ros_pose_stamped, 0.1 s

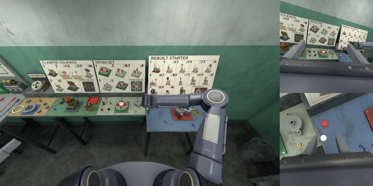R 544 -80 112, 50 -16 -85, -29 -96 1, 47. L 160 386 454, 95 -30 -7, -28 -94 21, 110. Base. Head 0 45. Camera 52 1 749, 71 0 -71, 0 -100 0
right_pose: {position: {x: 0.5438, y: -0.0800, z: 0.1120}, orientation: {x: 0.951, y: -0.142, z: 0.269, w: 0.044}}
right_gripper: {position: 0.0471}
left_pose: {position: {x: 0.1599, y: 0.3861, z: 0.4542}, orientation: {x: 0.731, y: -0.035, z: 0.660, w: 0.172}}
left_gripper: {position: 0.1100}
base: {forward: 0.0000, left: 0.0000, turn_left: 0.000}
head: {pan: 0.002, tilt: 0.786}

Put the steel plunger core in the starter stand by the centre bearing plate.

right_pose: {position: {x: 0.5446, y: -0.0675, z: 0.0899}, orientation: {x: 0.954, y: -0.120, z: 0.271, w: 0.037}}
left_pose: {position: {x: 0.1602, y: 0.3864, z: 0.4541}, orientation: {x: 0.730, y: -0.035, z: 0.660, w: 0.172}}
